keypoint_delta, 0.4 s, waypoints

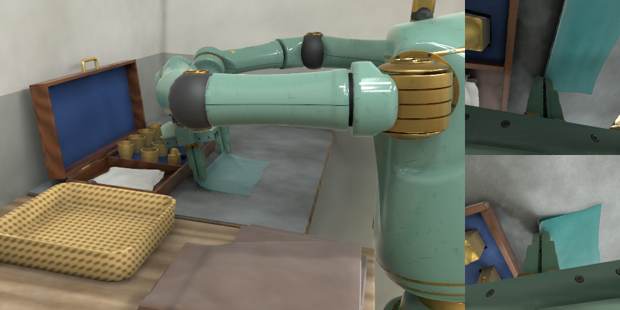R 3 384 1295, 24 97 -7, 94 -25 -24, 2. L -50 385 1096, 25 97 -5, 94 -26 -24, 2. Base. Camera 411, 2 29 96, 100 -5 0

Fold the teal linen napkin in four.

R492507502506498500497500502 L491507502497500500505498498 B500500500
